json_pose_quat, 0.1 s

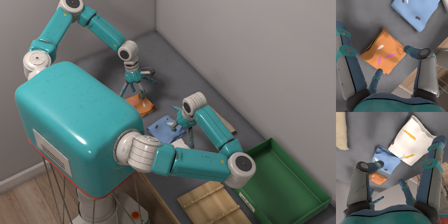R 357 -175 151, 8 30 -95, -93 37 4, 50, tips 0 -32 123, 93 0 111, 0 31 123, -92 0 112. L 399 120 101, -7 -29 -95, -24 -92 30, 69, tips 0 41 123, 97 0 108, 0 -42 123, -96 0 109. Base. Camera -490 -829 1484, 49 43 -76, 67 -74 2
{"right": {"position": [0.357, -0.175, 0.151], "rotation": [0.117, -0.550, 0.820, 0.103], "gripper": 0.050, "thumb": [0.000, -0.032, 0.123], "index": [0.093, 0.000, 0.111], "middle": [0.000, 0.031, 0.123], "ring": [-0.092, 0.000, 0.112]}, "left": {"position": [0.399, 0.120, 0.101], "rotation": [0.152, 0.980, -0.124, -0.016], "gripper": 0.069, "thumb": [0.000, 0.041, 0.123], "index": [0.097, 0.000, 0.108], "middle": [0.000, -0.042, 0.123], "ring": [-0.096, 0.000, 0.109]}, "base": [0.000, 0.000, 0.000]}

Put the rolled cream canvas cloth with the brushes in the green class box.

{"right": {"gripper": 0.067, "thumb": [0.000, -0.044, 0.126], "index": [0.088, 0.000, 0.115], "middle": [0.000, 0.044, 0.126], "ring": [-0.088, 0.000, 0.115]}, "left": {"position": [0.398, 0.120, 0.101], "gripper": 0.070, "thumb": [0.000, 0.042, 0.123], "ring": [-0.097, 0.000, 0.108]}}
